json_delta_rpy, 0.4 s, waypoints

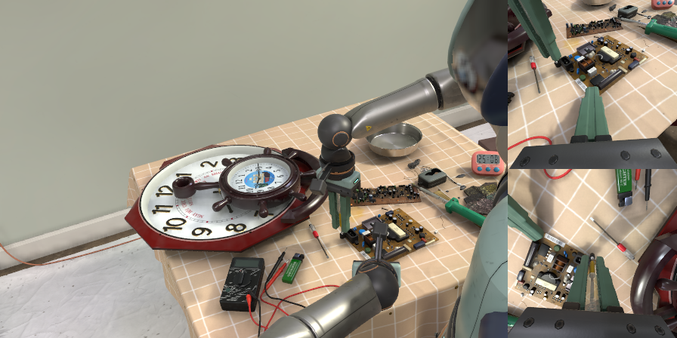R 391 -362 565, 0 0 -100, 97 -25 0, 12. L 299 -301 537, 21 -80 -56, -97 -25 0, 0. Camera 115 408 1247, 44 -72 -53, -89 -44 -14

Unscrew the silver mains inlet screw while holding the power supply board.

{"right": {"position": {"x": 0.7, "y": -1.7, "z": 5.8}, "rotation": {"roll": -0.3, "pitch": 0.2, "yaw": -33.1}, "grip": 0.00}, "left": {"position": {"x": 0.7, "y": 1.2, "z": -6.9}, "rotation": {"roll": 0.7, "pitch": 0.0, "yaw": 0.1}}}
